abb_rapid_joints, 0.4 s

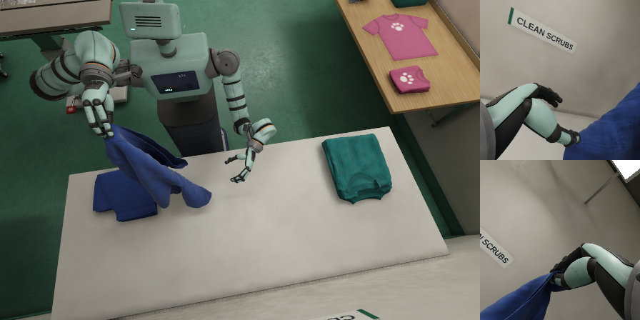R joints 128 52 -61 86 77 -97 91, 545 -75 723, 77 0 -64, 64 0 77, 0, tips 14 31 105, 19 42 105, 3 37 104. L joints 42 10 25 112 85 -106 82, 546 178 363, 18 -92 -34, -98 -17 -6, 61, tips 13 -3 104, 17 -76 105, 3 -76 105. Torso joints 277. Base. Camera 823 171 1147, -37 6 -93, 16 99 0
T_ROB_R: MoveAbsJ [127.9,51.7,-61.1,86.4,76.8,-96.9,90.7], vmax, fine, tool0;
T_ROB_R: g_MoveTo 0.0;
T_ROB_R: Set_thumb [13.7,30.9,105.2];
T_ROB_R: Set_index [18.7,41.6,105.4];
T_ROB_R: Set_middle [3.3,36.9,104.4];
T_ROB_L: MoveAbsJ [42.4,9.9,24.6,112.2,84.7,-105.9,82.0], vmax, fine, tool0;
T_ROB_L: g_MoveTo 60.7;
T_ROB_L: Set_thumb [12.8,-2.7,104.3];
T_ROB_L: Set_index [17.5,-76.0,105.3];
T_ROB_L: Set_middle [3.2,-76.1,105.3];
Set_torso [276.9];
Set_base [0.0,0.0,0.0];

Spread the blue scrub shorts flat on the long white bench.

T_ROB_R: Set_thumb [18.8,71.5,78.7];
T_ROB_R: Set_index [13.1,13.5,87.3];
T_ROB_R: Set_middle [5.3,25.3,96.6];
T_ROB_L: g_MoveTo 61.0;
T_ROB_L: Set_thumb [12.9,-1.9,104.6];
T_ROB_L: Set_index [17.5,-76.5,105.0];
T_ROB_L: Set_middle [3.1,-76.1,105.3];
Set_base [0.0,0.1,0.0];
